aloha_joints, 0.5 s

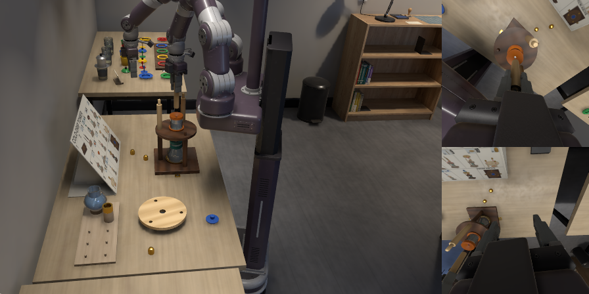R joints 5 32 16 86 0 47 -29, 506 -229 360, -1 0 -100, 42 -91 0, 74. L joints -52 10 23 112 0 36 98, 266 -66 374, -1 1 -100, 71 -70 -1, 21. Torso joints 806. Base. Camera -91 1553 1103, 8 -85 -52, -99 -13 6
[-0.903, 0.173, 0.402, 1.955, -0.007, 0.621, 1.703, 0.22, 0.087, 0.551, 0.277, 1.500, -0.006, 0.817, -0.514, 0.78, 0.806, 0.000, 0.000, 0.000]

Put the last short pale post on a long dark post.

[-0.900, 0.175, 0.403, 1.953, -0.011, 0.616, 1.694, 0.13, 0.087, 0.560, 0.275, 1.490, -0.006, 0.821, -0.514, 0.78, 0.806, -0.046, -0.016, 0.233]
